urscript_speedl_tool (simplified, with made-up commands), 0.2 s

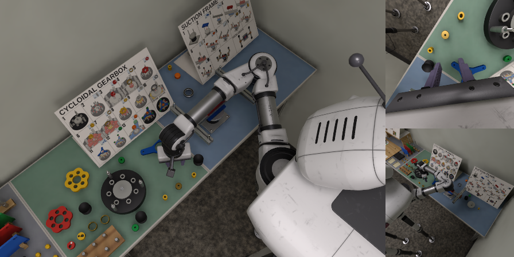R -51 1104 418, 0 100 0, -99 0 -14, 41. Base. Camera 1227, 1 89 45, 100 -1 0

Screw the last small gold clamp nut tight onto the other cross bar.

speedl(in_tool([0.120, -0.009, 0.110, 0.01, -0.02, -0.68]), a=5)
rq_move(160)
set_base([0.000, 0.000, 0.00])
